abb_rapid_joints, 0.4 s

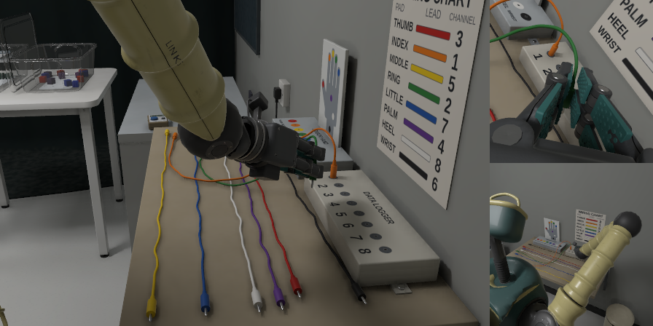R joints 129 9 38 116 -7 31 127, 756 166 918, 62 64 -46, 78 -56 27, 10. Torso joints 525. Base. Camera 718 -573 1219, -9 92 -38, 100 10 0
MoveAbsJ [129.3,9.2,38.0,115.5,-7.1,30.6,127.1], vmax, fine, tool0;
g_MoveTo 10.1;
Set_torso [525.3];
Set_base [0.0,0.0,0.0];

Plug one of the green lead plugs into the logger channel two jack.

MoveAbsJ [117.0,10.7,46.4,110.3,-14.4,45.2,131.8], vmax, fine, tool0;
g_MoveTo 0.4;
